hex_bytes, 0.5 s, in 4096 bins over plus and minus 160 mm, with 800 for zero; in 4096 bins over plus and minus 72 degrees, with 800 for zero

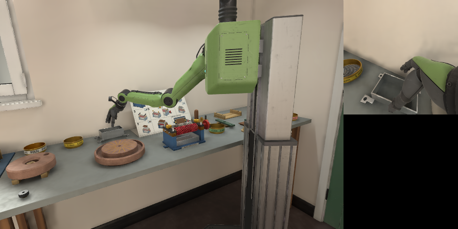R -413 341 1197, -30 94 -18, -53 0 85, 96, tips 15 -10 123, 24 105 125, 7 104 125, -10 40 66. Base. Camera 438, -1 25 97, 100 5 0

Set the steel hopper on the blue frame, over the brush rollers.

7537FE9C9805818802000800800800800800800800800800800800800800800800
